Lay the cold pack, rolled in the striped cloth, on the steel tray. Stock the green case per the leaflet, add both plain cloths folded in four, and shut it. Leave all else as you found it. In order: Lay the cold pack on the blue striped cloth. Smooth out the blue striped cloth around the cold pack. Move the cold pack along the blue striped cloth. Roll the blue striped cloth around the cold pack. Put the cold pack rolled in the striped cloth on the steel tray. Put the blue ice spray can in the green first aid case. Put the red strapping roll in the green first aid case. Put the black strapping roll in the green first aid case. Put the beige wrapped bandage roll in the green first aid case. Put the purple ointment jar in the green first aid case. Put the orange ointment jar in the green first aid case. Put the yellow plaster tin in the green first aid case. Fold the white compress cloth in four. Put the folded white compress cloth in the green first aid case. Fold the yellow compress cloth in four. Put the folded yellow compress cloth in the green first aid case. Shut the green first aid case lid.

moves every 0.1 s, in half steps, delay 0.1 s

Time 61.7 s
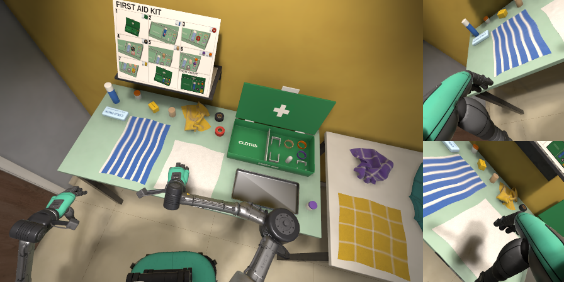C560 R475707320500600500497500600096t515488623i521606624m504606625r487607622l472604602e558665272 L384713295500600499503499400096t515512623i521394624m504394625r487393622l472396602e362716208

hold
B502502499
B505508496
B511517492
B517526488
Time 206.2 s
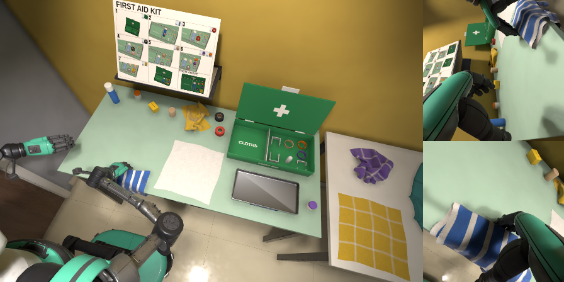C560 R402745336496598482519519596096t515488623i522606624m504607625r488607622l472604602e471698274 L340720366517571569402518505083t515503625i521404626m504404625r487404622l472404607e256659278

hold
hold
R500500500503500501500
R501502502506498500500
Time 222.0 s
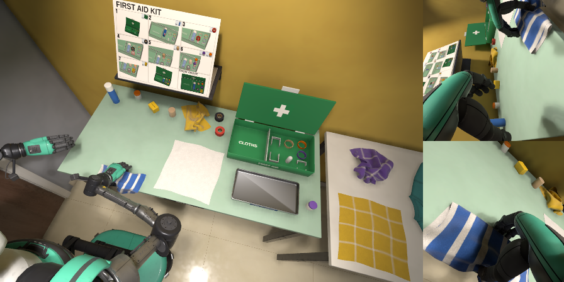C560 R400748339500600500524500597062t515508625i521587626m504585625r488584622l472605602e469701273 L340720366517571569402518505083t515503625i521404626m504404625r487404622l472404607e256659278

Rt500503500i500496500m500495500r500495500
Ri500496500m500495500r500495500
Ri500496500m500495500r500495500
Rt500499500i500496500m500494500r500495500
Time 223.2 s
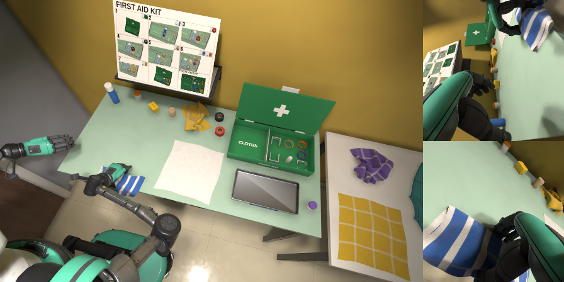C560 R400748339500600500524500597060t516499624i521575626m504574626r488572622l472605602e469701273 L340720366517571569402518505083t515503625i521404626m504404625r487404622l472404607e256659278

Ri500495500r500494500
Rt499503501i500499500m500494500r500494500
Rr500496499
Rm500493499r500499499
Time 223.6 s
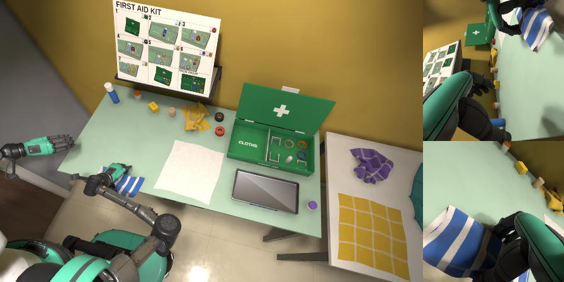C560 R400748339499600500524500597060t516497624i521573626m504571626r487569623l472605602e469701273 L340720366517571569402518505083t515503625i521404626m504404625r487404622l472404607e256659278

Rt499503501m500492499
Rt499508501i500497499m500496498r500498499
R500500500t499521501i500491498m500493497r500497499l500499501
Rt500534500i499485497m501490496r500496499
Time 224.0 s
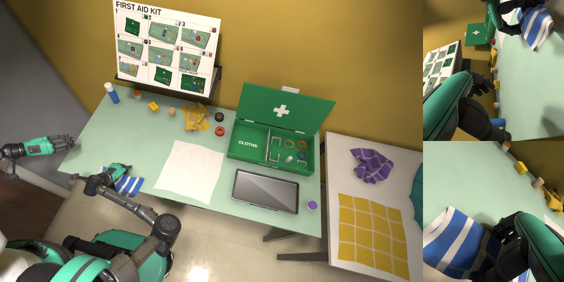C560 R400748339500600500524500597060t516496624i521572625m504570626r487569622l472605602e469701273 L340720366517571569402518505083t515503625i521404626m504404625r487404622l472404607e256659278

Rt501537498i499484496m501489496
Rl500498501
Ri500483496
Rt500536498m500487496l500498501
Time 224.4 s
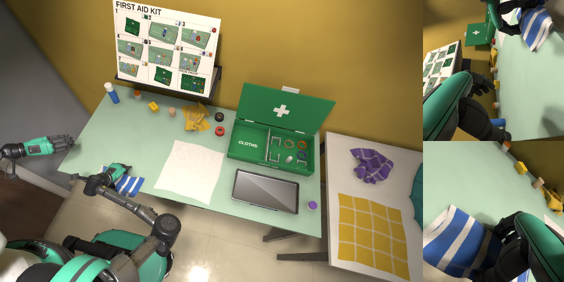C560 R400748339499600500524500597059t517498624i520573625m504571626r487570622l472601604e469701273 L340720366517571569402518505083t515503625i521404626m504404625r487404622l472404607e256659278

Rt500536498i500482496l500497501
Rl500497501
Rt499537498i500482495l500497501
Ri500481495m501486495l500497501
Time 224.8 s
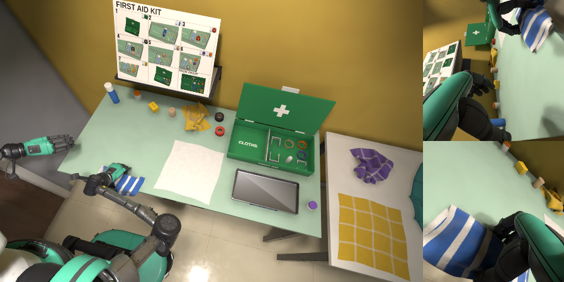C560 R400748339499600500524501597059t518498624i521573626m504572627r487571622l472595607e469701273 L340720366517571569402518505083t515503625i521404626m504404625r487404622l472404607e256659278

Rl500497501
Rl500498501
Rr501494498
hold
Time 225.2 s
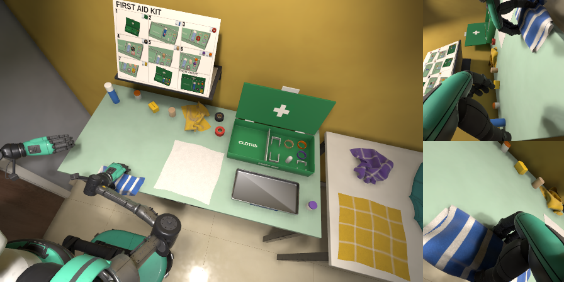C560 R400748339499600500524501597059t518498624i521571626m504571626r487571622l473588610e469701273 L340720366517571569402518505083t515503625i521404626m504404625r487404622l472404607e256659278

hold
Rr500495499
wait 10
R500498500
R500494500
R501488502
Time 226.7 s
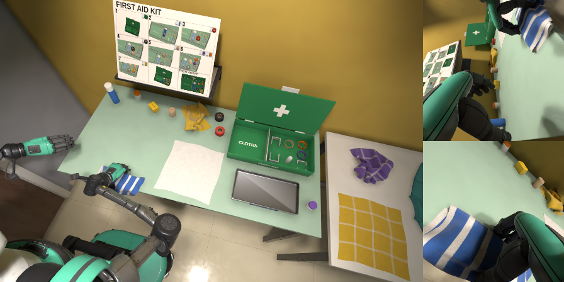C560 R400748339499600499524501597059t517498624i521571626m504572626r487571622l472589609e469701273 L340720366517571569402518505083t515503625i521404626m504404625r487404622l472404607e256659278

R501482504502500499500
R501484502e503490510
R501488502
R500492500
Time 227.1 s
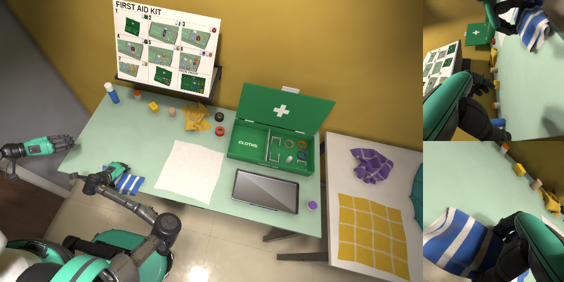C560 R400745340500600500524500597059t517498624i521571626m504572626r487571622l472589609e470700274 L340720366517571569402518505083t515503625i521404626m504404625r487404622l472404607e256659278

hold
hold
R500498500
hold
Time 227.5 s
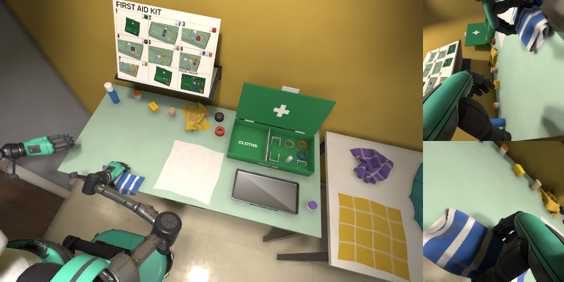C560 R400745340500600500524500597059t517498624i521571626m504572626r487571622l472589609e470700274 L340720366517571569402518505083t515503625i521404626m504404625r487404622l472404607e256659278

hold
hold
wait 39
R500492500499498498500 L499500498501502502500
R502482499 L498500494501504504500
